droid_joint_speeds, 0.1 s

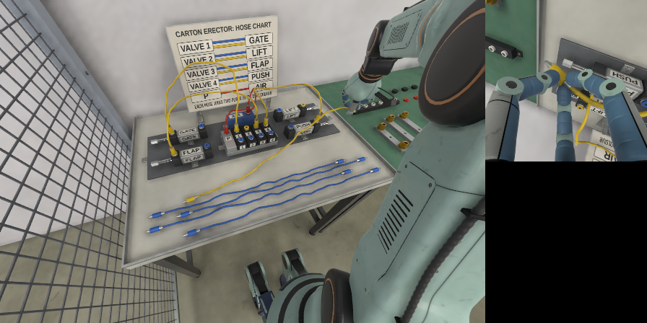R joints 35 11 91 0 48 -108, 448 -333 169, 23 -28 -93, 30 93 -21, 9, tips 0 -17 147, 10 3 145, -10 3 145. Torso joints 161. Base. Head -17 53. Camera 52 188 553, 58 -18 -80, -29 -96 0

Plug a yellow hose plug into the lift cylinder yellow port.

[0.21, 0.46, -1.08, 0.96, 1.03, -0.03, 1.00, 0.000, 0.000, 0.000, 0.000, 0.000, 0.000, 0.000, 0.000, 0.000, 0.000, 0.000, 0.000, 0.00, 0.00, 0.00]
